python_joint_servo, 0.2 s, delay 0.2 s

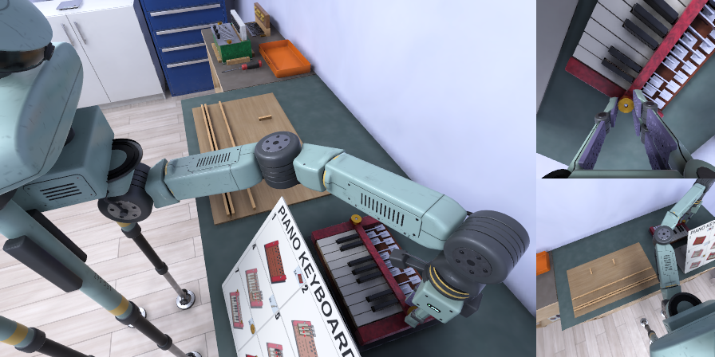R joints 10 102 83 57 84 102 168, 729 -406 73, 0 0 -100, 83 55 0, 22. Torso joints 590. Base. Camera 436 -501 641, 16 66 -73, 96 -28 -4
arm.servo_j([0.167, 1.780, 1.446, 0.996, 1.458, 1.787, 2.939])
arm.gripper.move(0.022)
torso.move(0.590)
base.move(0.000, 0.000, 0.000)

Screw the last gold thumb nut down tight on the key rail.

arm.gripper.move(0.037)
